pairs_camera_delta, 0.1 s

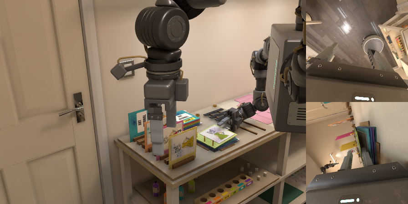R 343 129 1531, -79 40 -46, 19 88 44, 29. L 25 64 604, 4 93 35, 25 -35 90, 110. Base. Camera 1521, -4 -93 -35

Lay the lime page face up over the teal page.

R: position x=+14 y=-4 z=+9 rotation rx=-0.1 ry=+0.0 rz=+0.0 | L: position x=+0 y=+0 z=+0 | base forward=+0 left=+0 turn_left=+0.0
